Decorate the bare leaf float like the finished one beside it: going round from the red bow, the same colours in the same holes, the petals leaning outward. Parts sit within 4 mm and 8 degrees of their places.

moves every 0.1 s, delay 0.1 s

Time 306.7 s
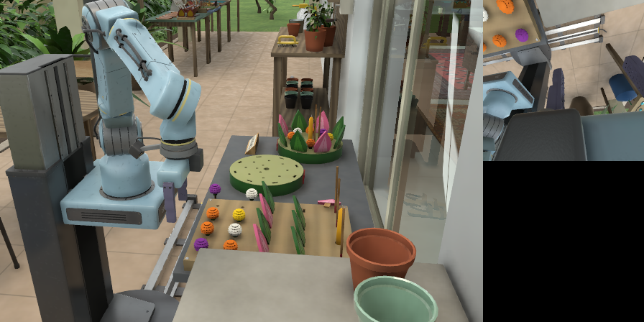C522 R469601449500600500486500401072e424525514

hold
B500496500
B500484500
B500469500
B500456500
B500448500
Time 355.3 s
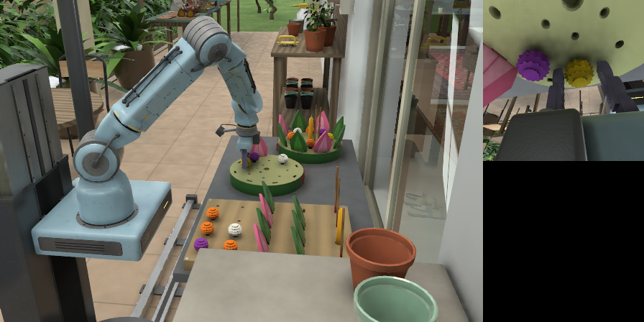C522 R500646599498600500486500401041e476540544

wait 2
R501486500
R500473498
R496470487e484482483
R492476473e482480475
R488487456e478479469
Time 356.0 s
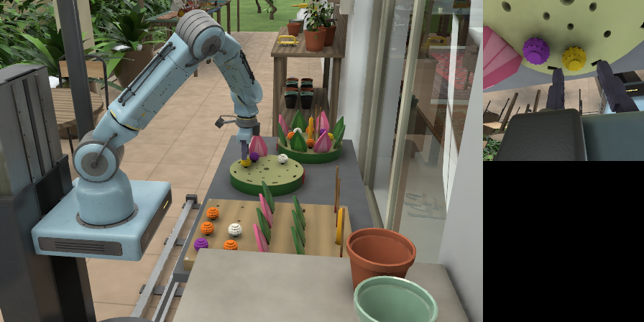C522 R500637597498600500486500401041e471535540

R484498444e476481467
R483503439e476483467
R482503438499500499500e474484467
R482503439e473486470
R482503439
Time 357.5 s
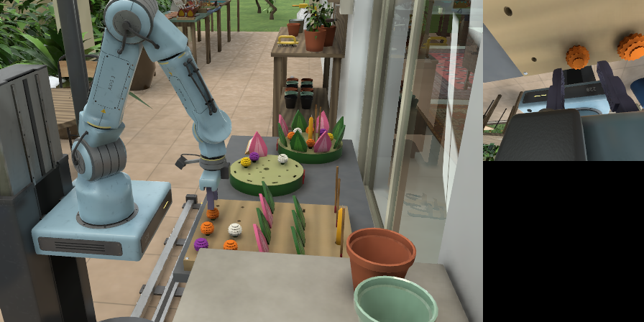C522 R479640521500600500486500401041e440519501

R500511500
R499521500500500499500
R499522498
R498517496
R500509497
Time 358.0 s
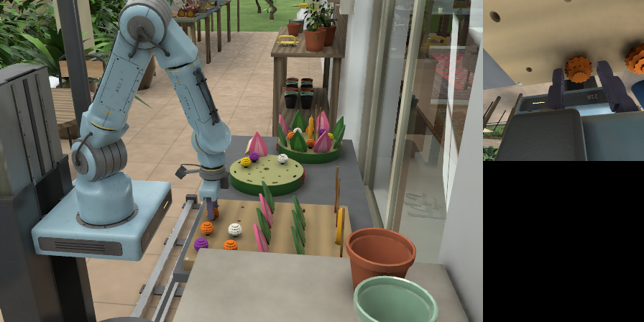C522 R478647520501600500486500401041e447522502

R500503499
hold
R500500500
R501500500500500500489
hold
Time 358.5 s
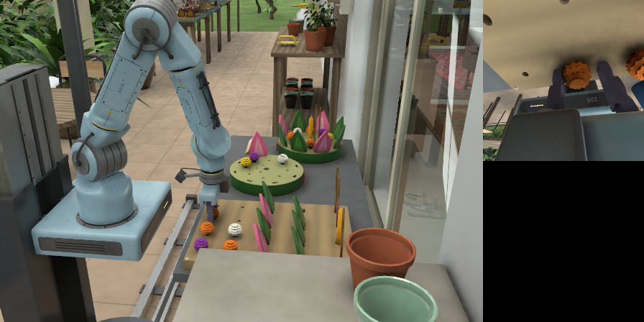C522 R478649520501600500486500401041e450523503

hold
R500500500500500500497
hold
hold
R500498500
R500491500
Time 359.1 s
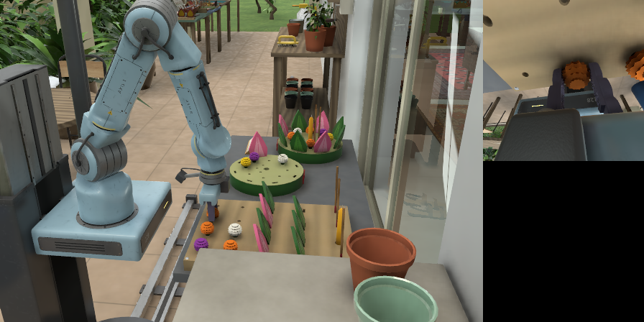C522 R478649520501600500486500401031e450523502

R500484500
R499481500
R500483500
R500490500
R500496500
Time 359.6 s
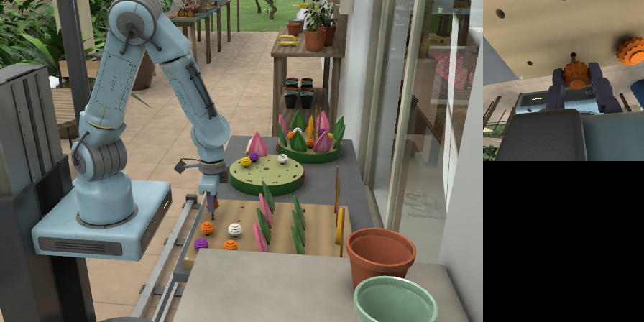C522 R478641520501600500486500401031e441519502

hold
hold
R504496507
R509491517
R516492533
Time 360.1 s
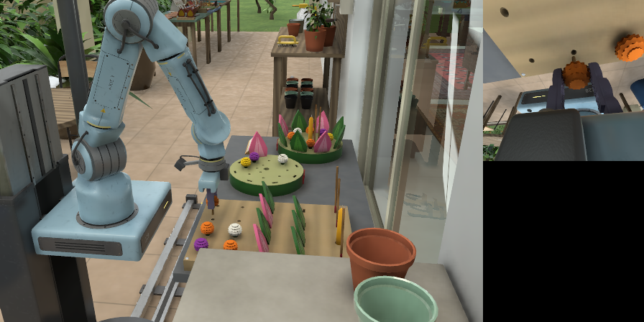C522 R479640521501600500486500401031e440519502

R522497547e525507515
R526499554500500501500
R527499555
R526499555
R527499555
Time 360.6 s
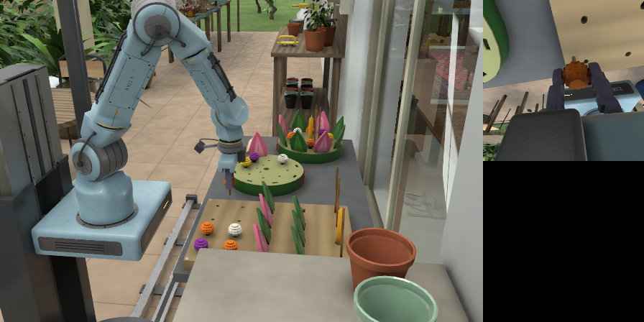C522 R490637546500600500486500401031e453522512

R527498554e529517524
R527498555e529519525
R526498555
R526498556
R527499556500501500500
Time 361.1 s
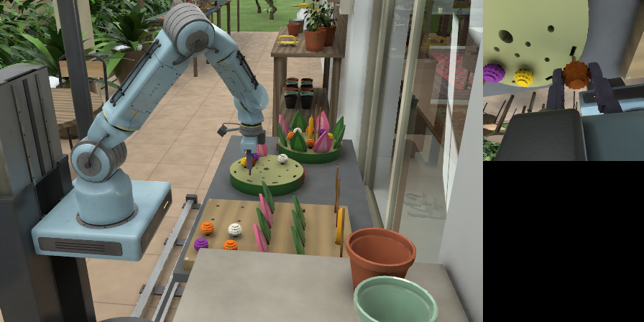C522 R505636576499600500486500401031e468532527

R527499554
R526499553e521527533
R524500549501500500500
R517504535
R509508519
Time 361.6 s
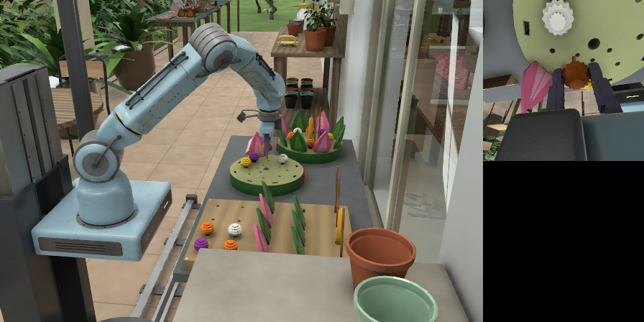C522 R519636606499600500485500401031e480546546

R504506507
hold
hold
hold
R498504501
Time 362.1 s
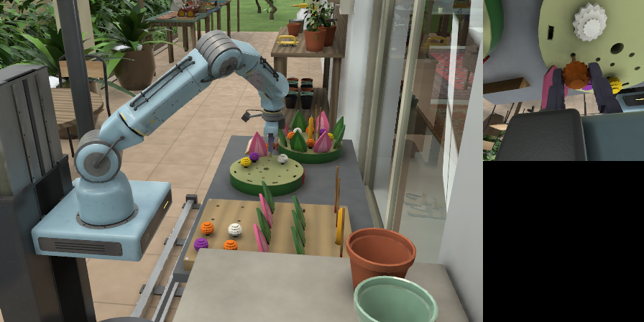C522 R522638611499600500486500401031e482549550

R495509502
R496512501
R499513500
R500514499
R500514500
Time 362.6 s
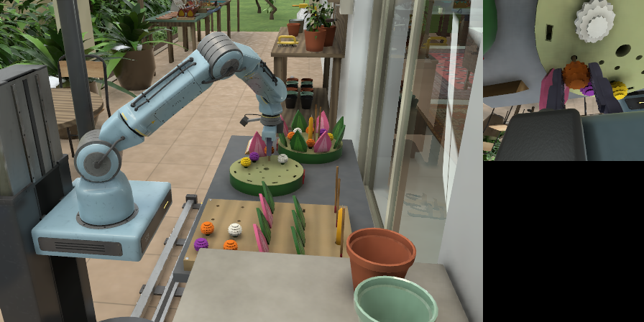C522 R520643612499600500486500401031e483551551

R500509500
hold
hold
R500500500500500500510
hold
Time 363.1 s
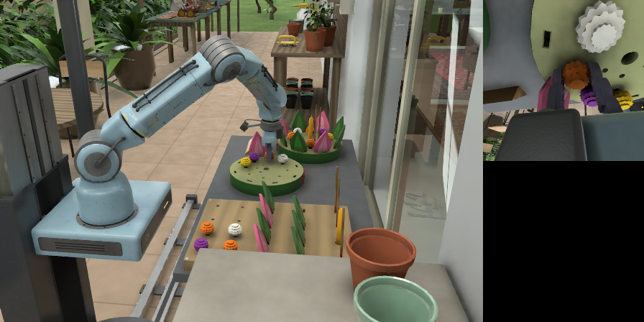C522 R520647612499600500486500401031e484553552

hold
hold
hold
R501499502
R501498503
hold
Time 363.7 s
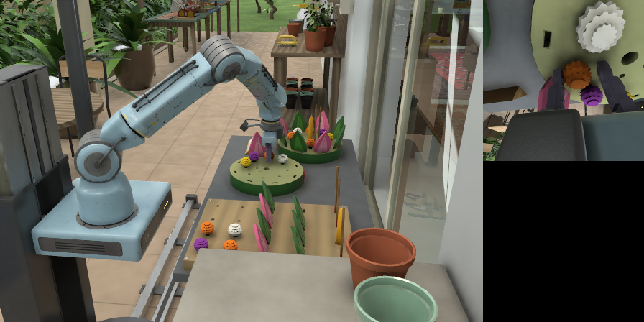C522 R520646612499600500486500401041e484553552

hold
hold
R500485500
R499471498
R496469484
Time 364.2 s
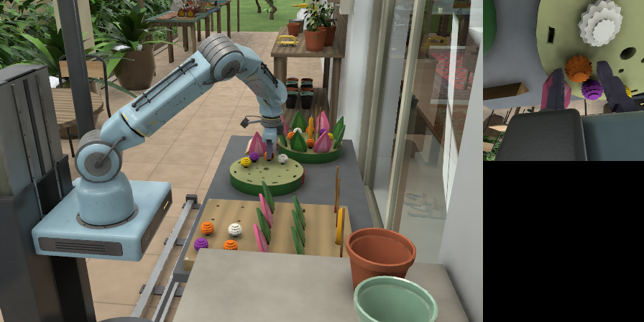C522 R520642612499600501485500401041e484551552

R493477468e488476472
R489487451e486475462
R485497441e484476458
R484502436e481478457
R484503435e479480459
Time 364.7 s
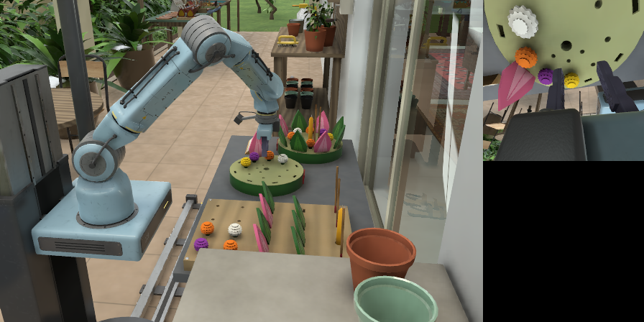C522 R515634589499600501485500401041e476539536

R484502436499499500500e478482462
R484502435e477483463
R484502435500500500500e476485464
R484503435e474487466
R484502435e474490468
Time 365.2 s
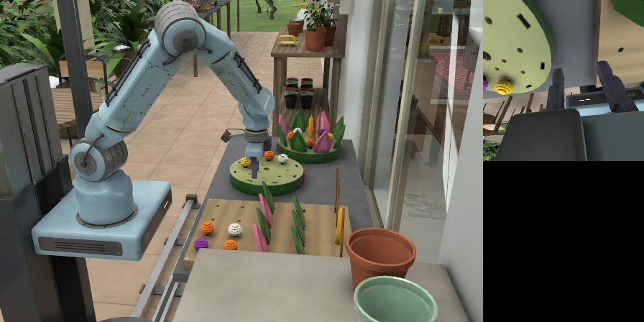C522 R506635553500600501486501401041e463529515

R484502435e474492469
R484502436e474493470
R484502436e474495471
R484503437e475498472
R485503441e478500474
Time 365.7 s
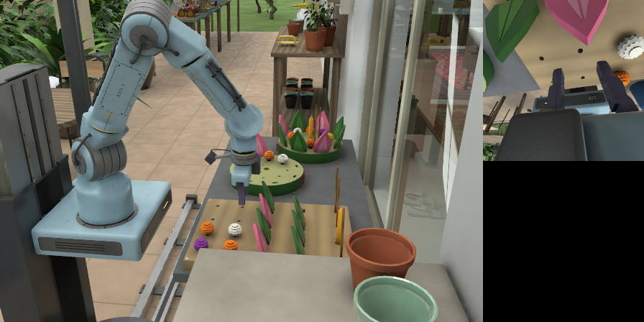C522 R497636517500600501486501401041e449524497

R490506457e487502481
R494509474e497504487
R498507489e501503494
Re501501499
hold
